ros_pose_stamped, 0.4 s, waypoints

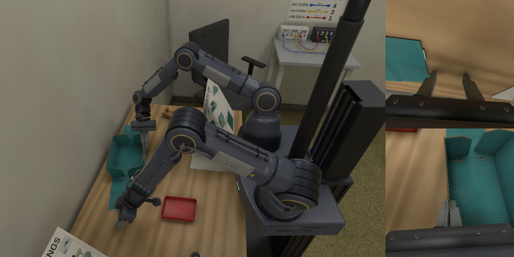R 568 -219 46, -3 58 -82, 100 7 1, 2. L 621 125 18, 51 3 -86, -6 100 0, 52. Base. Camera 350 606 904, -1 -74 -67, -100 1 0
right_pose: {position: {x: 0.5677, y: -0.2193, z: 0.0461}, orientation: {x: -0.650, y: -0.697, z: -0.211, w: 0.218}}
right_gripper: {position: 0.0022}
left_pose: {position: {x: 0.6212, y: 0.1250, z: 0.0182}, orientation: {x: -0.030, y: 0.963, z: 0.009, w: 0.268}}
left_gripper: {position: 0.0520}
base: {forward: 0.0000, left: 0.0000, turn_left: 0.000}

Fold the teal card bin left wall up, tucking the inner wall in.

right_pose: {position: {x: 0.5671, y: -0.2183, z: 0.0461}, orientation: {x: -0.650, y: -0.696, z: -0.211, w: 0.218}}
right_gripper: {position: 0.0000}
left_pose: {position: {x: 0.6212, y: 0.1250, z: 0.0122}, orientation: {x: -0.031, y: 0.963, z: 0.009, w: 0.268}}
base: {forward: 0.0000, left: 0.0000, turn_left: -0.001}
